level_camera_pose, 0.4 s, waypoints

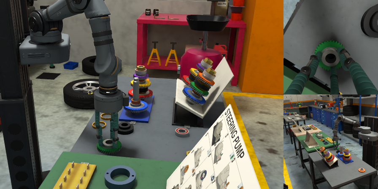R -108 595 995, 0 100 0, 28 0 96, 48. Base. Camera 583, 1 38 93, 100 -2 0
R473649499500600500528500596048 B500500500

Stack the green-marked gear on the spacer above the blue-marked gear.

R481622524500600500528500596040
